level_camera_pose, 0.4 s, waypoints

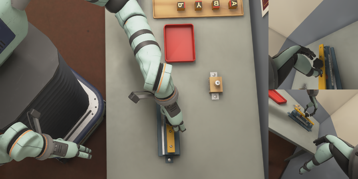R -176 1078 40, 0 100 0, 97 0 -24, 81, tips 13 -10 103, 18 89 104, 3 90 105. L 107 1107 128, 0 100 0, -58 0 81, 44, tips 13 -11 105, 20 -68 106, 5 -68 105. Base. Camera 1223, 0 98 19, 100 0 0
R456769260500600500597500476081t500500500i500500500m500500500 L527777282500600500442500581044t500500500i500500500m500500500 B500500500

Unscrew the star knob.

R456770260500600500597500476081 L527779282500600500447500585045i500501500
